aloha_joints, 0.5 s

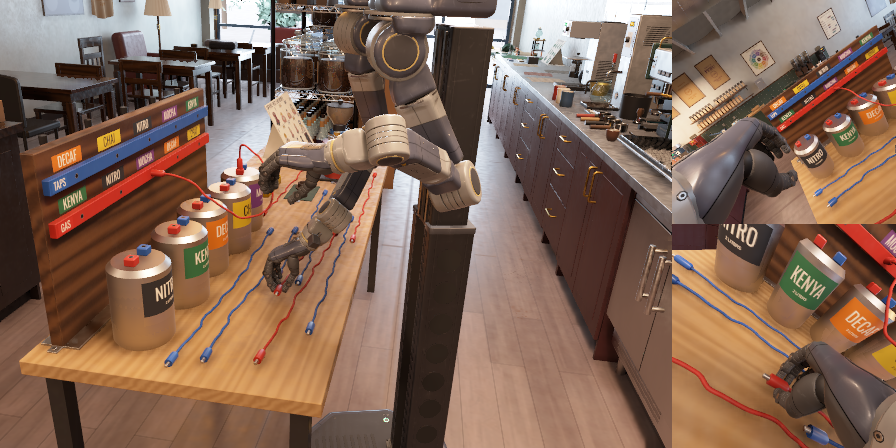R joints -24 -14 -31 73 -57 -55 103, 278 -30 34, 9 6 -99, 96 -28 7, 12, tips 15 35 123, 22 62 125, 4 62 125, -12 58 122, -28 59 109. L joints -4 -27 65 129 90 -91 -58, 285 269 395, 37 -30 -88, -78 41 -47, 26, tips 15 -26 125, 21 -67 125, 4 -68 125, -12 -68 121, -28 -70 109. Torso joints 826. Base. Camera 327 1263 734, -13 -92 -37, -99 12 4
[-0.077, -0.471, 1.140, 2.245, 1.575, -1.581, -1.019, 0.27, 0.015, -0.026, 0.125, 0.021, -0.067, 0.125, 0.004, -0.068, 0.125, -0.012, -0.068, 0.121, -0.028, -0.070, 0.109, -0.425, -0.247, -0.541, 1.271, -0.992, -0.961, 1.806, 0.12, 0.015, 0.035, 0.123, 0.022, 0.062, 0.125, 0.004, 0.062, 0.125, -0.012, 0.058, 0.122, -0.028, 0.059, 0.109, 0.826, 0.000, 0.000, 0.000]

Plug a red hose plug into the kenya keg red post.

[-0.078, -0.471, 1.140, 2.244, 1.574, -1.581, -1.019, 0.28, 0.015, -0.025, 0.125, 0.021, -0.068, 0.125, 0.004, -0.068, 0.125, -0.013, -0.069, 0.121, -0.027, -0.070, 0.109, -0.462, -0.348, -0.543, 1.587, -1.026, -1.132, 1.482, 0.00, 0.018, 0.060, 0.112, 0.020, 0.047, 0.120, 0.005, 0.054, 0.122, -0.012, 0.056, 0.121, -0.028, 0.058, 0.109, 0.826, 0.000, 0.000, 0.000]
